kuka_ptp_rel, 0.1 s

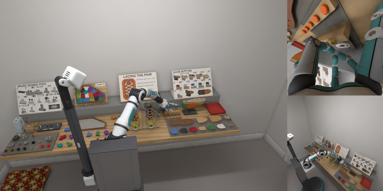R joints 32 53 72 -40 30 -1, 680 -477 76, 23 -53 -82, 97 8 23, 13, tips 0 -15 133, 114 -35 129, 8 12 133, -9 12 133, -112 -37 129. Torso joints 693. Base. Camera -838 -131 1203, 85 -6 -53, -10 -99 -5

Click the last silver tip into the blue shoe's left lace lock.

PTP_REL {A1 0.03, A2 -0.12, A3 0.21, A4 -0.09, A5 -0.08, A6 0.08}
GRIP(13.3)
